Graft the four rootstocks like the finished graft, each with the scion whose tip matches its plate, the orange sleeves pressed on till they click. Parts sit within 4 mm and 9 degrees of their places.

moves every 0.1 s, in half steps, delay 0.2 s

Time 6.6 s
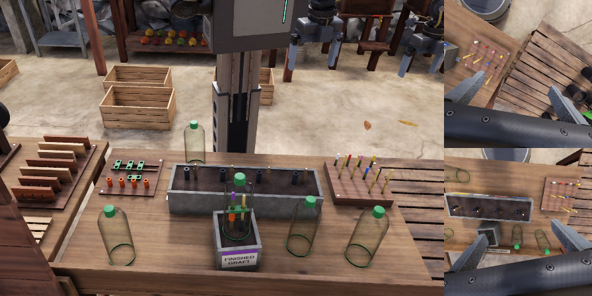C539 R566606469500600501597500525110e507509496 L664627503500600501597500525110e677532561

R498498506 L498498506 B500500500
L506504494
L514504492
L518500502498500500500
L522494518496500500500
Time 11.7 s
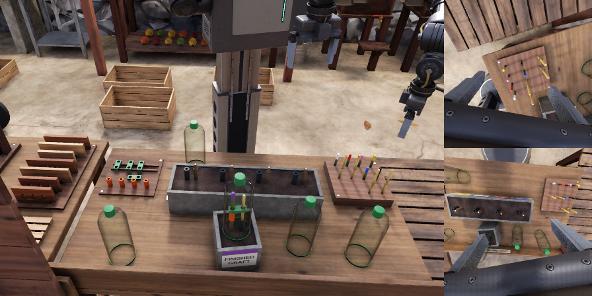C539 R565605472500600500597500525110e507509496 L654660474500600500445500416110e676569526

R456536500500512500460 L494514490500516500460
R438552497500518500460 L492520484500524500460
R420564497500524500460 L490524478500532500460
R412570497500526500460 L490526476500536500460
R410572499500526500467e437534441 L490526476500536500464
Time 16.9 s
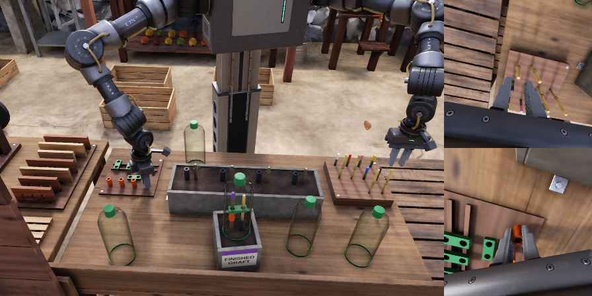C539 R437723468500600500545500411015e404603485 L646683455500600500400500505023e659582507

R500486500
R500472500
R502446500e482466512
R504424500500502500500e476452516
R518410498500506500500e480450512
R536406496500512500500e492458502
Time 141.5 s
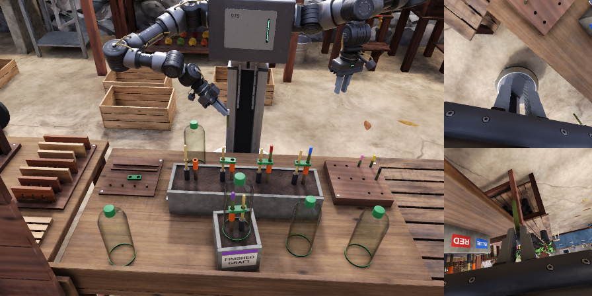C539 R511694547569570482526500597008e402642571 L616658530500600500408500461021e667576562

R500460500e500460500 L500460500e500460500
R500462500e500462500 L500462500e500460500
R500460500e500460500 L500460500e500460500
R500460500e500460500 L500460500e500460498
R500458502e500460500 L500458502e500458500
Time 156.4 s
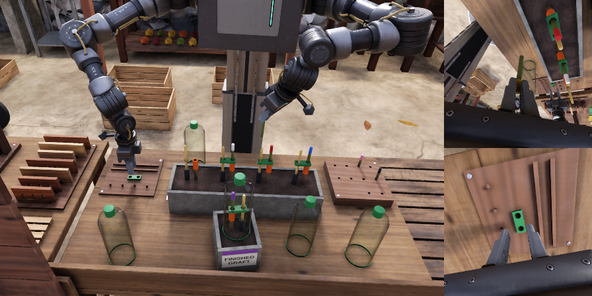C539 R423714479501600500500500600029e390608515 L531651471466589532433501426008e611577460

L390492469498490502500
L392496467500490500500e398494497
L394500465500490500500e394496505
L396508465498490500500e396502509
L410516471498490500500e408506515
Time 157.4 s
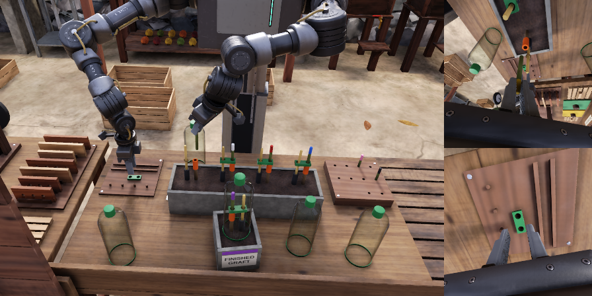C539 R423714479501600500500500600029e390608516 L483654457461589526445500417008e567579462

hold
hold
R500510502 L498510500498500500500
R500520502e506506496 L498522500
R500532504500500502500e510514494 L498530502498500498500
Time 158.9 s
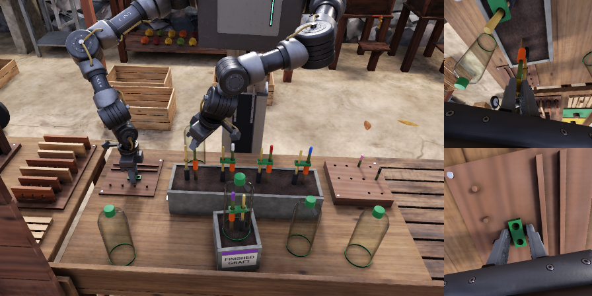C539 R423725480500600500500500600029e393614514 L482668457463590524445500416008e564587463

hold
hold
L500500500
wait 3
R500500500500500500484 L500500500500500500536
hold
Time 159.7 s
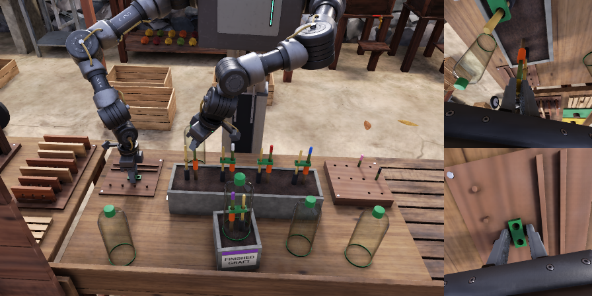C539 R423725480500600500500500600029e393614514 L482668457463590524445500416008e564587463

hold
hold
hold
hold
R502494500500500500494 L500496500
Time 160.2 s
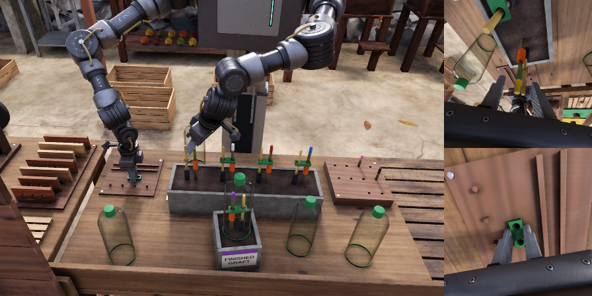C539 R423725480500600500500500600019e393614514 L482668457463590524445500416044e564587463

R502484500 L502486500
R500466500 L502470500
R500440502 L502448500
R508418498 L504432500
R522404494 L512432494498500498500
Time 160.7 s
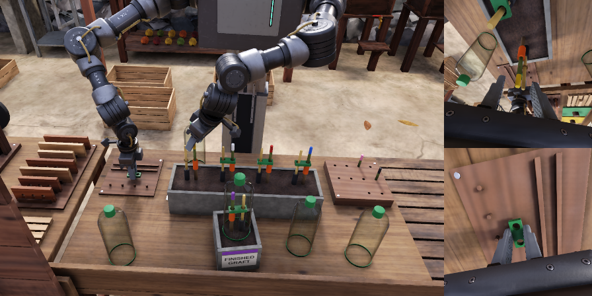C539 R423718480500600500500500600019e391610515 L482662456463590524445500416044e565584462

R536398486500502500500 L524444488498500496500
R550404480e510452468 L540464476496500494500
R562410475502502500500e522452454 L558482465496500492500
R570416473e534452444 L578502451494500490500
R576422471502502500500e545440436 L592514445492500490500
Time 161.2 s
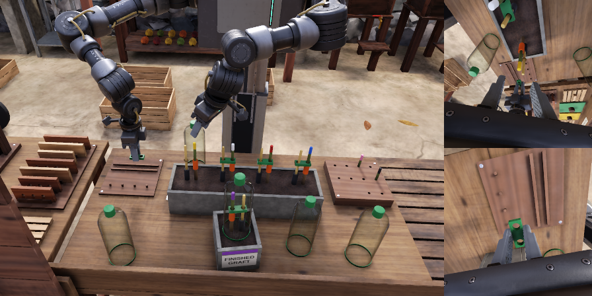C539 R433693476500600499502501600019e391597510 L490650452466592521445500416044e570574461

R580424469e557428430 L596522443492500488500
R580426469500502500500e559426437 L596524443492500488500
R582428471e562424443 L596522443492500486500
R582432471e566436449 L596522443492500486500
R584432467500502500500e576430451 L597520441492500486500
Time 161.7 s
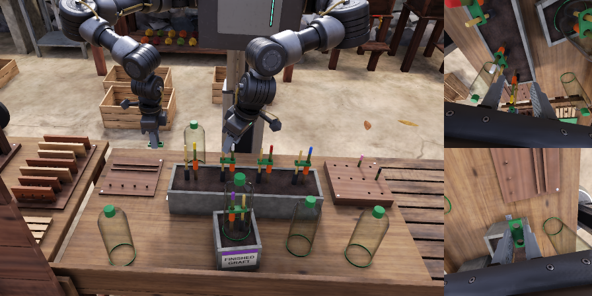C539 R454673468500600499503501600019e405580494 L515655437476596515445500416044e582572459

R584436467e574434459 L594520443492500488500
R586434465e580442463 L597516441490500488500
R584444469502502498500e578446471 L598516443490500488500
R576456471e574450477 L596512443492500486500
R564470477 L592510445492500486500
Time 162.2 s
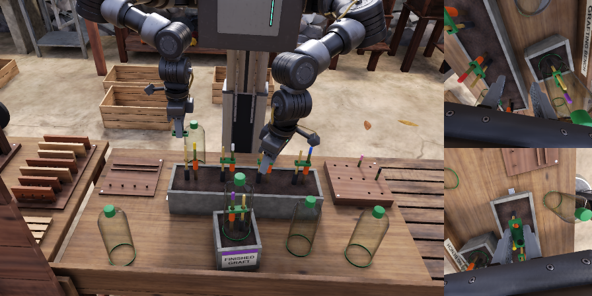C539 R476656460500600500505500600019e426563483 L541660422487599508445500416044e591571459

R548488482 L586510447492500488500
R532506486 L578516453492500490500
R518516492 L560522463494500490500
R508516496498502500500 L542524474494500492500
R500510500 L520522488496500494500
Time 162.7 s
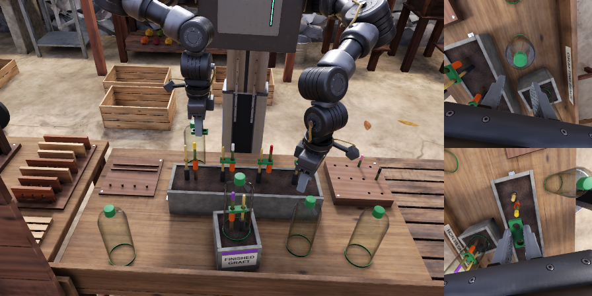C539 R488654455500600500505500600019e437561480 L563664409497600502445500416044e594572458

L506516496
L500508500
hold
hold
R492504502500498500500 L500512500
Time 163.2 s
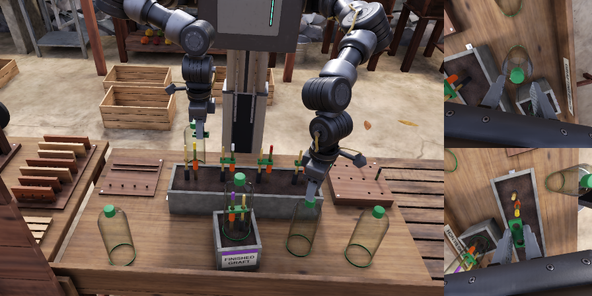C539 R488655455500600499506501600019e437562479 L565667407500600500445501416044e593575458

R478510504502496500500 L502524502
R464518506502496500500 L500538502498498500500
R458522506500496502500 L500542502
R468526506 L500536500
R482528502 L500524500
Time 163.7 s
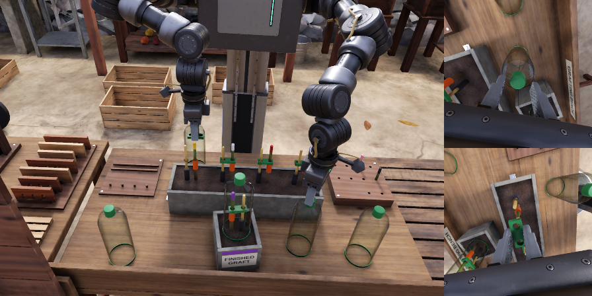C539 R482659456500600500503500600019e433564481 L566674407500600500446500416044e593580458

R494528502 L502512500
R500528500
R500532500
R500536500
R500544500e508526494
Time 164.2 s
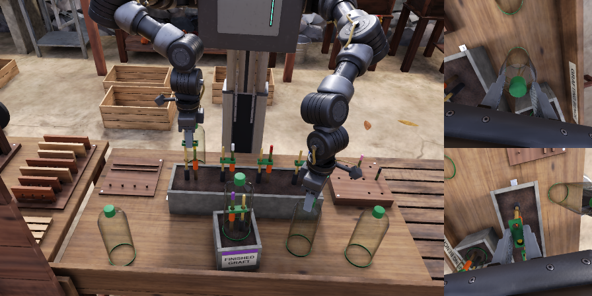C539 R480667456499600500503500600019e431569480 L566678408500600500446500416044e593582458

R500550502500502500500e508530494
R500546500e504534496
R500540500500502500500e504530496 Le498492500
R500530500e502520496
R500522502
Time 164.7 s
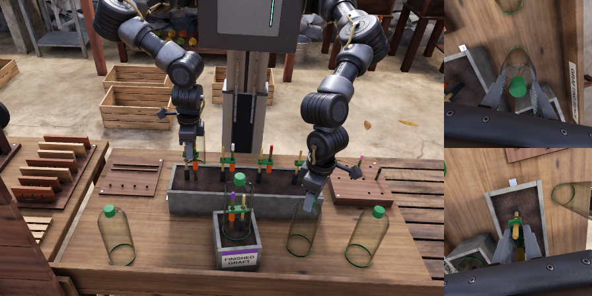C539 R479678456499600500504500600019e433577479 L566678407500600500446500416044e593582458

R500512502
hold
hold
hold
R500500500
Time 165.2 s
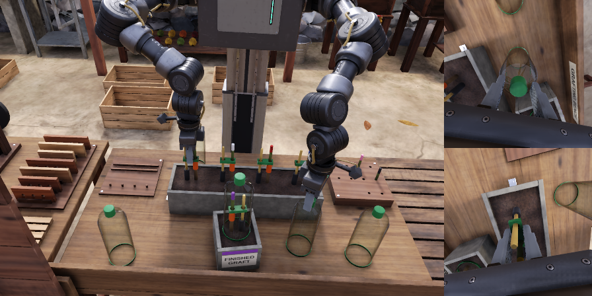C539 R479681456499600500504500600019e433579479 L566678408500600500446500416044e592581458

hold
hold
hold
hold
hold
hold
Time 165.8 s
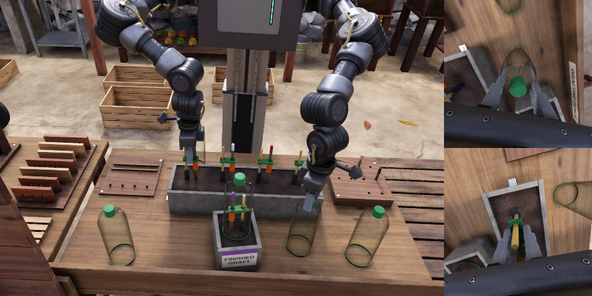C539 R479681456499600500504500600019e433579479 L566678408500600500446500416044e592581458

hold
R500500500500500500525 L500500500500500500475
hold
hold
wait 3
R500498500 L500496500
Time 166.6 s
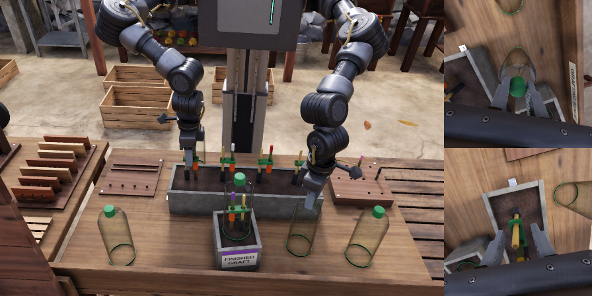C539 R479681456499600500504500600044e433579479 L566678407500600500446500416026e592581458

R500490500 L500486500500500500490
R500476500 L498468500e508490498
R500456502 L496442502e512470500
R500438502 L492418502
R500428502 L476400506
R500428504 L460396510
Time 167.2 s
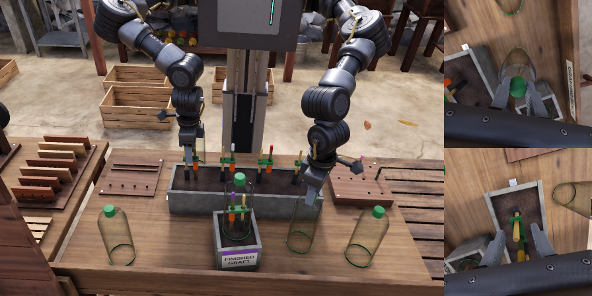C539 R480675456499600500504500600044e432573479 L565669407500600499446500416026e594575458

R500436504 L446400518e470432510
R498446510 L440404521e466430514
R500462526 L436408531
R502480544 L438410539
R501498568e480494510 L442414545e474430524
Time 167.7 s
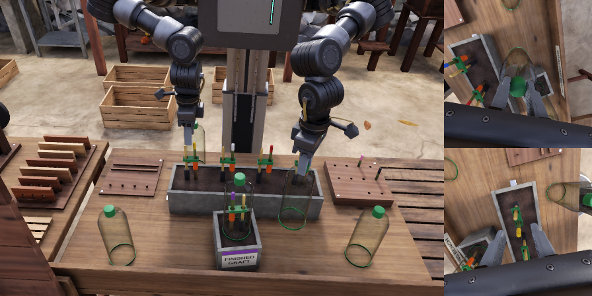C539 R479658458499600500504500600044e429563482 L553643411500600499446500416026e588557461

R501510588500502498500e480502508 L446414554502502500500e478424530
R501520600 L453416566e490420534
R501524602 L461418574e504422536
R503524598 L475424582e516424538
R503522586 L487432586e528430538
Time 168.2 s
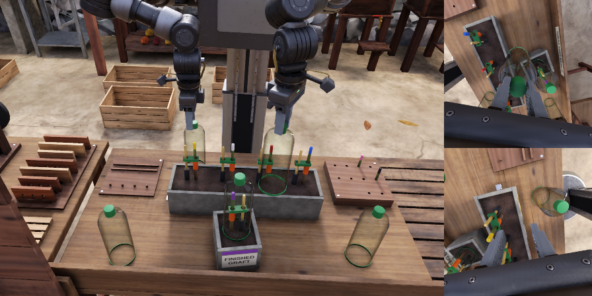C539 R479659478500600500505500600044e425564483 L539621425501600500445500416026e584537469

R503524570500500500500 L503444590e540444532
R504524552 L511462584e546462522
R502520530 L517484568e544480512
R500516514 L516502550
L510514528
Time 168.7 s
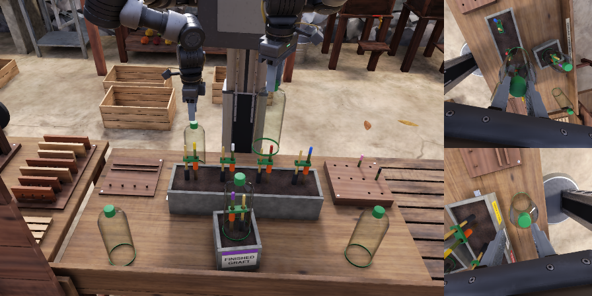C539 R480665497500600499505501600044e428570481 L537606447500600499445500416026e593524476

L506516512
L502510504
R500500500
hold
hold
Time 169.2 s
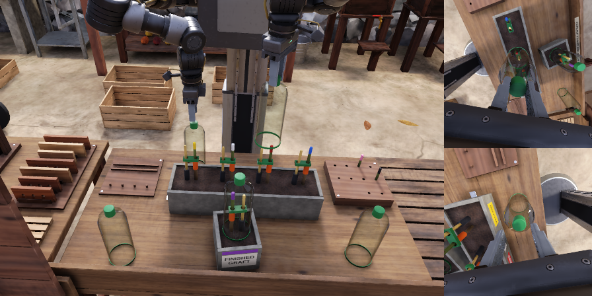C539 R480667498500600500505500600044e428571481 L539609453500600500445500416026e596525475

R500502500 L500502500
R500512502 L500512500
R500524504 L500524500
R500538504 L502546500
R500544502500502500500 L502564500
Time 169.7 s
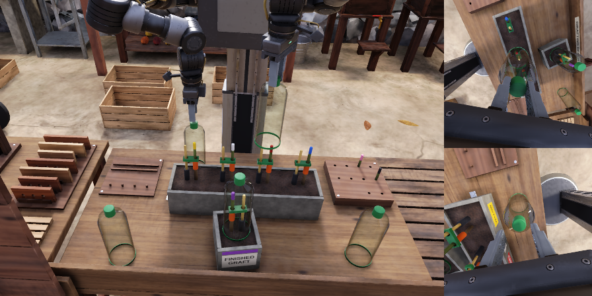C539 R480669498500600500505500600044e429574481 L539611453500600500445500416026e596527474

R500538500 L500578500
R500526500 L500588502
R500512500 L500590502e492552472
L500588502e490550476
L500582502
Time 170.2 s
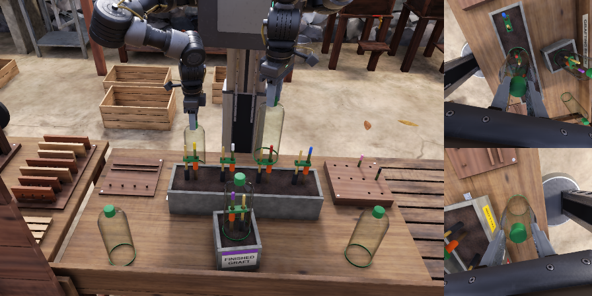C539 R480678499500600500506500600044e429582480 L539630453500600500445500416026e595540467

L500574502
L500558500
L500544500
L500530502
L502520502
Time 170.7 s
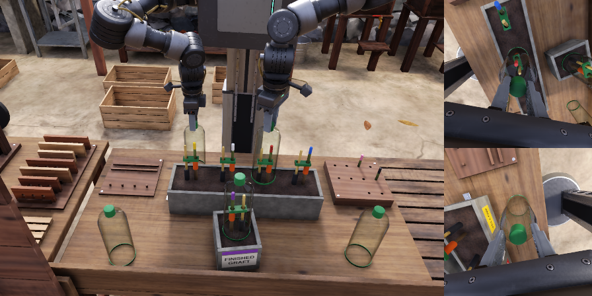C539 R480678499500600500506500600044e429582480 L539649453500600500445500416026e593552462

L502510502
L500502500
hold
hold
hold
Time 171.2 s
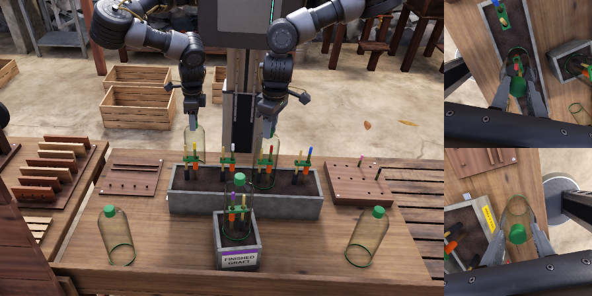C539 R480678499500600500506500600044e428582480 L540653453500600500445500416026e593554462

R500500500500500500475 L500502500498500500516
hold
hold
hold
hold
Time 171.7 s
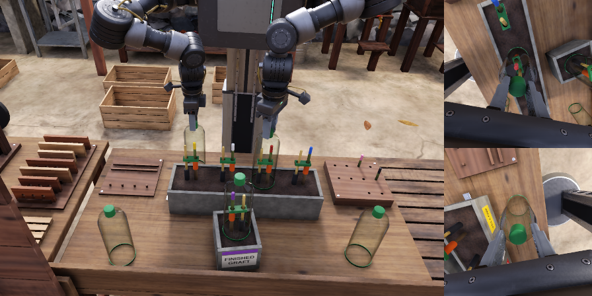C539 R480678499500600500506500600031e428582480 L540653453500600499445500416042e593554462

hold
R500498502 L500496502
R500488502500500500490 L500486500
R502472500 L500474500
R502446498 L502452500
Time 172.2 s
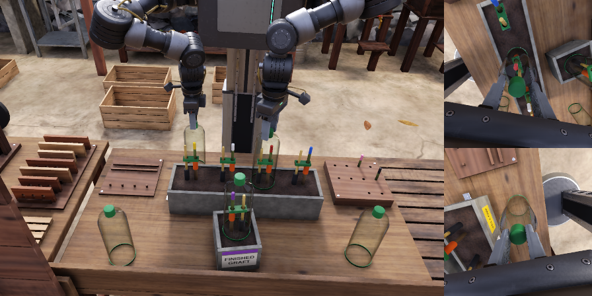C539 R480678499500600500506500600026e428581480 L539652453500600499445500416042e593553462

R502424496 L504436500502498500500e512452516
R504406484 L510436494502496502500
R506398472e494396520 L518448486502494502500
R512396460 L534470472502490504500
R518398450 L548492460504486506500
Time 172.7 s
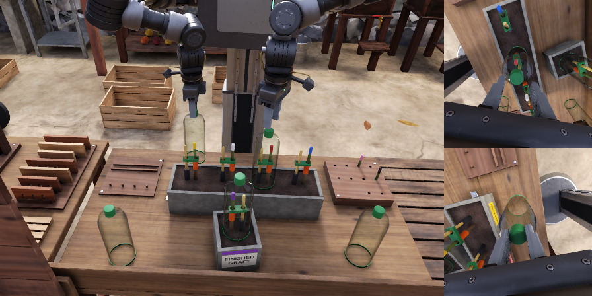C539 R480659496500600500506500600026e428561483 L541639452499600500447500415042e597544465

R524404444 L566514449504480508500
R527408440 L579528441504476510500
R531410438 L585538437504476510500
R535412438e532436518 L583540439504476510500e564536505
R539416436e548426522 L581538439504474510500
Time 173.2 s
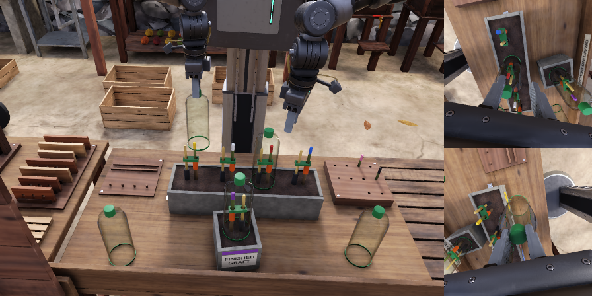C539 R486634483500600500506500600026e429541489 L557640440492600503462500408042e615550465

R543418434e556430520 L583538439502474510500
R549424434e562450511 L583536441502476510500
R553432432e568464503 L587538439502474510500
R553448438e572470503 L585534437500474512500
R550464446e574470507 L585532437500476510500
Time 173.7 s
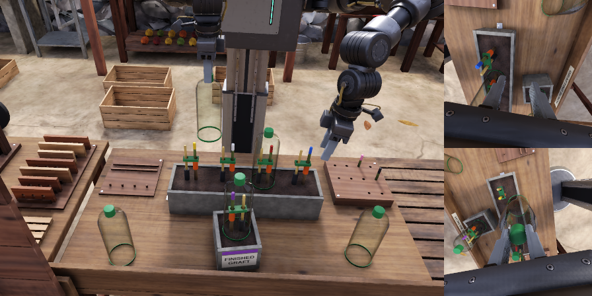C539 R497612466500600500506500600026e445526492 L578650424482598503483500401042e628559467

R542486458e560484503 L585530439500476510500
R530504472e542502494 L583528441500474510500
R516516486 L580528443498476510500
R506518494 L572530443498478510500
R500512498 L556532454498482508500
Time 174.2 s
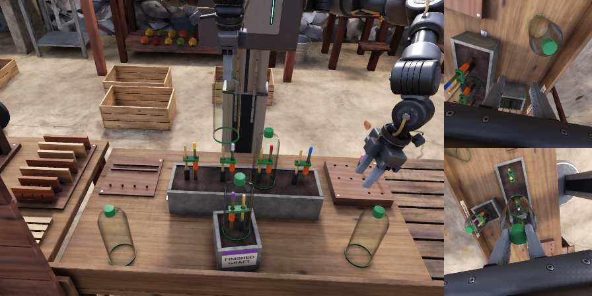C539 R509607455500600500506500600026e459524492 L601659408472596499507501400042e633570467

R500504500500498498500 L540534468498484506500
L520528482498490504500
L506520492498494502500
L500510498
hold
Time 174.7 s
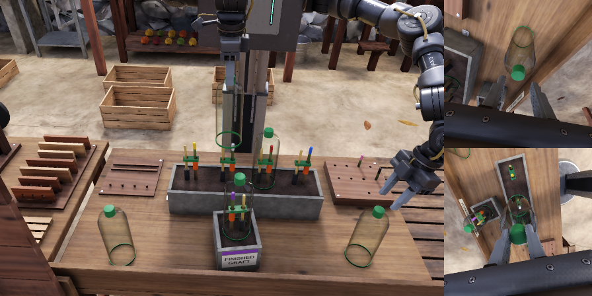C539 R509609454501600500505500600026e459525491 L613667399466594494519501402042e631580466

L498500500
hold
hold
hold
R500510504 L496510502
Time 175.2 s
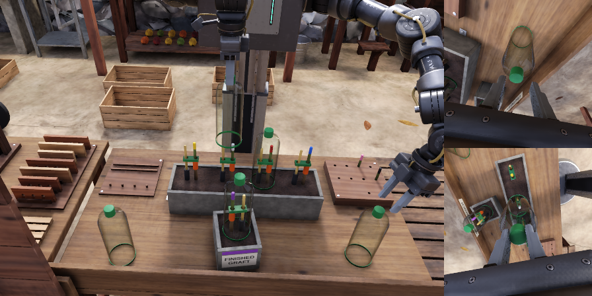C539 R509609454501600500505500600026e459525491 L612668399467594493520500402042e631580466

R502524506500500502500 L492522504500498500500
R502546504 L488534504
R502566502 L486540500
R500580500 L488536498
R498586500e500548472 L490524498
R500588500 L494510500
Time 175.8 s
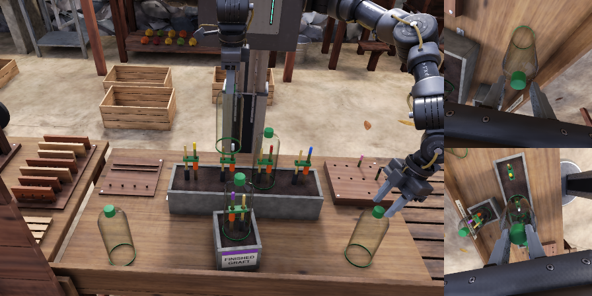C539 R510620455500600500505500600026e458533486 L610675399467594493521500402042e629586465

R500586502
R500582502
R500576502
R500562500
R500544500
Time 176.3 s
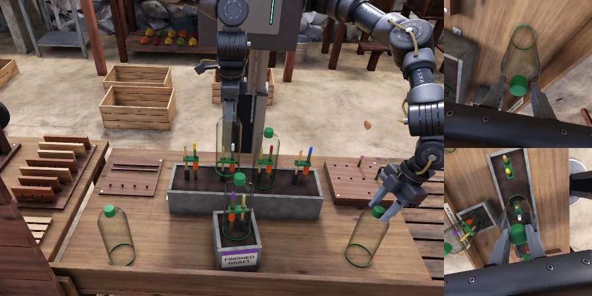C539 R509643455500600500505500600026e459548479 L609677399467594493521500402042e628587465

R498530500
R500520502e506508498
hold
hold
R500502500
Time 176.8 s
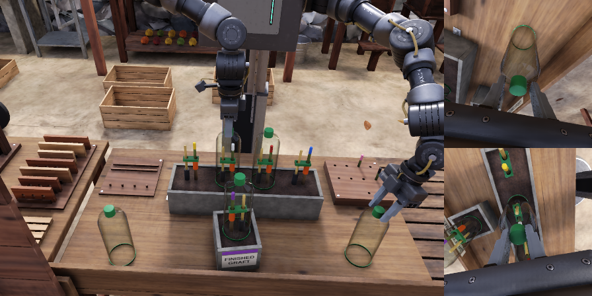C539 R509653455500600500505500600026e460552478 L609677399467594493521500402042e628587465

R500502500500500500500
hold
hold
R500500500
hold
hold
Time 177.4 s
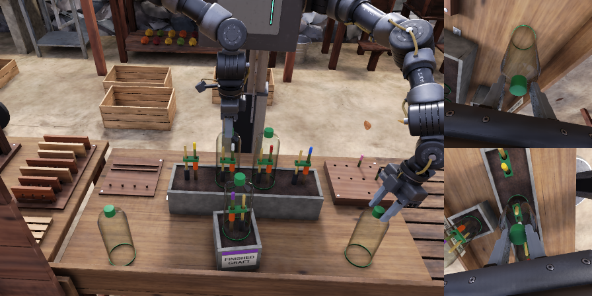C539 R510653455500600500505500600026e461552478 L609677399467594493521500402042e628587465

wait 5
R500500500500500500516 L500500500500500500477
hold
hold
hold
hold
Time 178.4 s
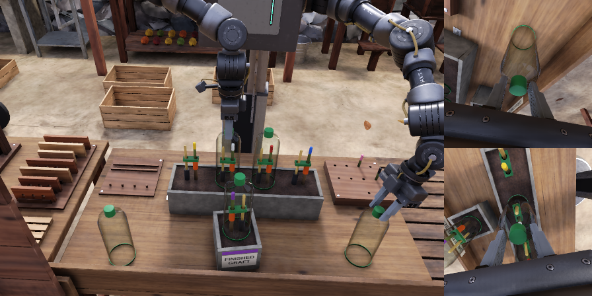C539 R510653455500600500505500600042e461552478 L609677399467594493521500402027e628587465

hold
R500498500 L500496500
R500488500 L500486500500500500490
R498474500 L498470500
R498450502 L496446500
R496432502500498500500 L490422502
R486422494500492502500 L478404508
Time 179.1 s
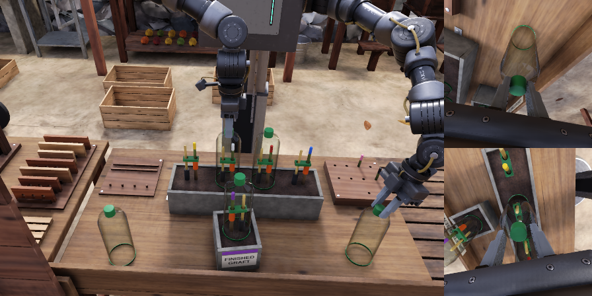C539 R509649454500600500505500600042e460549479 L609674399467594493521500402026e630583465

R472426486500486504500 L464398514
R454440476500478506500e490450524 L450402520
R438458465500472508500 L442410527
R422476451498468508500 L438414533
R410490445498466510500 L436414539e512444518
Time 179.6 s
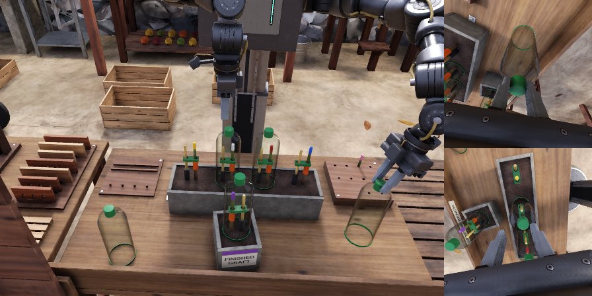C539 R502632451497600499493500600042e457536485 L601649402467594493521500402026e635566469

R408504443498464510500 L438420545e510446518
R408512443496464510500e470520494 L440422553
R410520445496464508500e458538488 L443426560
R410528445496464510500e456546486 L445426566
R412532443494464510500e464542488 L451430572
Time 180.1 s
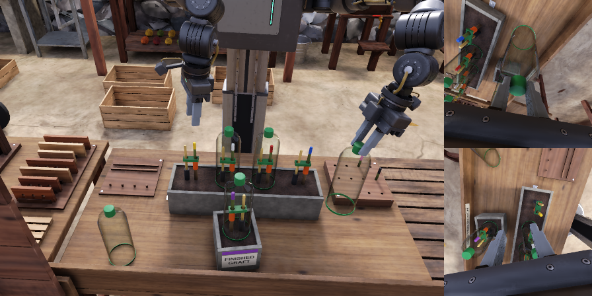C539 R480631436490599495462500592042e449539484 L584628414467594492521500402026e638553474

R414536443494464510500e462544492 L455432580
R418540447492464508500e460548492 L463438586
R420542447492464508500e456558492 L469444588
R422546447492464508500e456562494 L477458586
R422552445492462508500e458566496 L483472580
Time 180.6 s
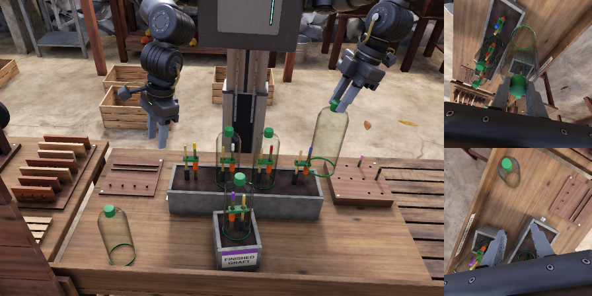C539 R457640421485598486434500575042e439552481 L573610433467594492522499402026e643544481

R426556447490464506500e464558498 L489494564
R430562447490464506500e470556500 L494508548
R438562451490466504500e476560498 L496518526
R448562458492468504500e480560500 L496518512502502500500
R462558468492474504500e486552500
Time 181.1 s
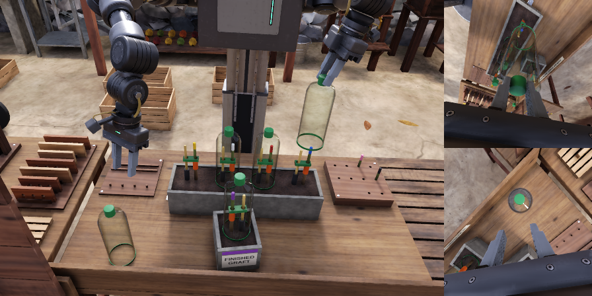C539 R438654408486596475413500550042e431568480 L569607451467594492521500402026e648543484

R478548476492480502500
R490532486494486500500
R498518494496492500500
R502510498
hold
